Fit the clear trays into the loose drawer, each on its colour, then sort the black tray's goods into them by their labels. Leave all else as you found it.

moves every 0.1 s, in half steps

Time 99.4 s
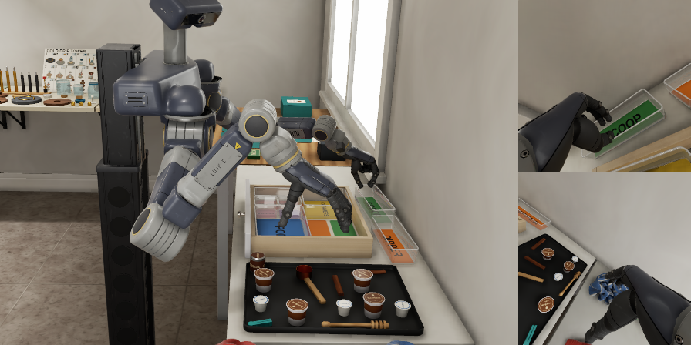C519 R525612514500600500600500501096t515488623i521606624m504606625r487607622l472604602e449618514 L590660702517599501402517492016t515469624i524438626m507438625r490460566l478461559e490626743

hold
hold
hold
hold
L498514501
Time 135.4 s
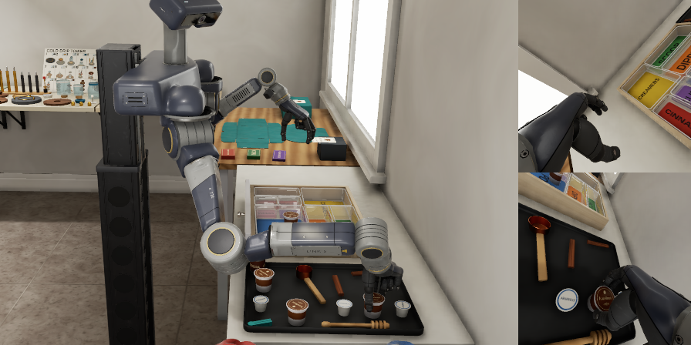C519 R566673543500600500549500587036t515520624i524572625m506572626r490540559l479539553e481634527 L535633741500600500403500525071t515496624i524411626m506411625r490460566l479461560e447627752

R497452505e505480487
R489430520500496500500e504476484
R478420538500490500500r500501499l500501499e505478487
R467436564500482500500e503492495
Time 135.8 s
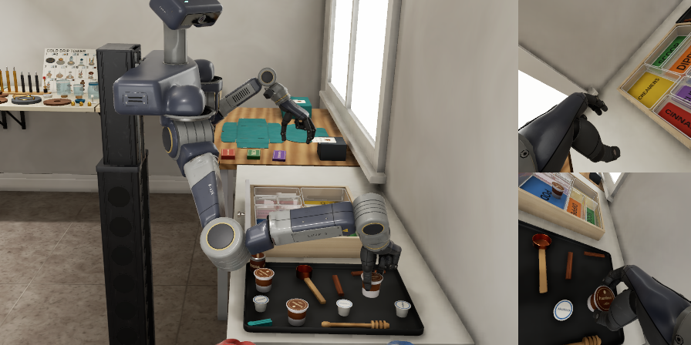C519 R564660548500600500546500589036t515521624i524572625m506573625r490541557l478541552e482629524 L535633741500600500403500525071t515496624i524411626m506411625r490460566l479461560e447626752

R459460582500478500500e501504502
R452484591501476502500r499501499e499514510
R452496593501474502500e500518515
R451498595502474500500e504518516
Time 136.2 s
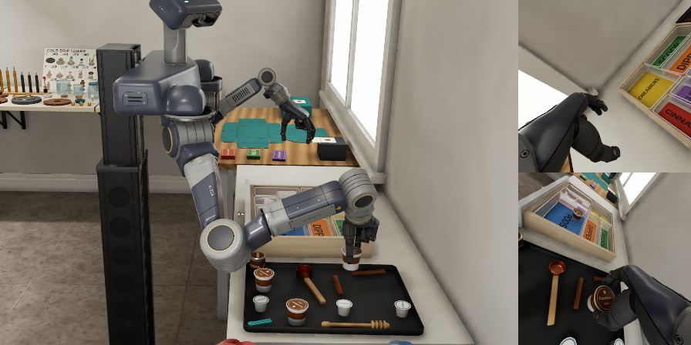C519 R554654567500600499529501596036t515521624i524572625m506573625r490542556l478541551e481632526 L535633741500600500403500525071t515496624i524411626m506411625r490460566l479461560e447626752

R451500595502474500500e506518516
R452500593500476500500e512516519
R452498593500476500500e517512521
R452498593502474500500e522510520
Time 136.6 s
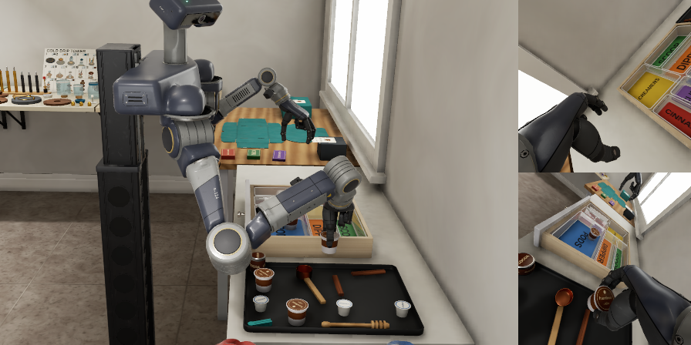C519 R544654588500600499510501599036t515521624i524572625m506573625r490542556l478541551e484635530 L535633741500600500403500525071t515496624i524411626m506411625r490460566l479461560e447626752

R452500593502474500500e528508521
R451500595502474500500e533506525
R451498595500476500500
R452498593500476500500
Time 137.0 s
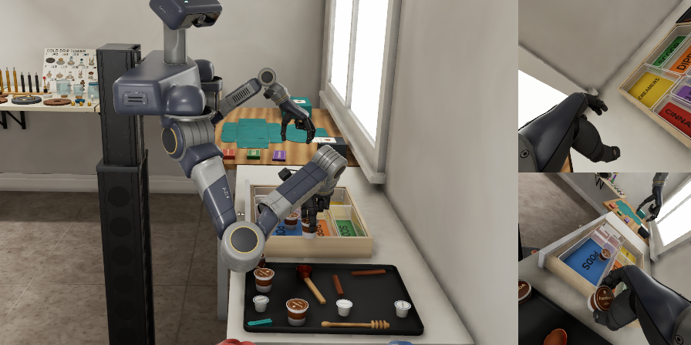C519 R533654610500600499490501600036t515521624i524572625m506573625r490542556l478541551e491636536 L535633741500600500403500525071t515496624i524411626m506411625r490460566l479461560e447626752

R452500593502474500500
R452500593502474500500
R452500593502476500500e552492546
R452498591502476500500
